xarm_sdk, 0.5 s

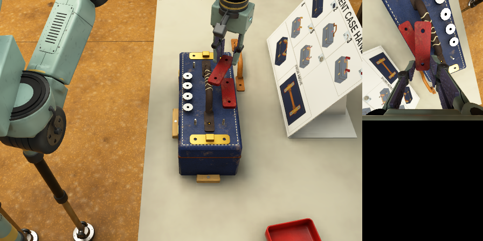R 686 166 1016, -1 0 -100, -85 53 1, 32. Base. Camera 521 -524 1639, 4 62 -78, 100 -8 -1
arm.set_servo_cartesian([685.6, 166.5, 1016.4, 179.6, 0.0, -121.8])
arm.set_gripper_position(226)
base.move(0.0, 0.0, 0.0)

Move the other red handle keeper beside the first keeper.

arm.set_servo_cartesian([688.9, 147.1, 976.6, 179.9, 0.0, -95.2])
arm.set_gripper_position(203)
base.move(0.0, 0.1, 0.0)
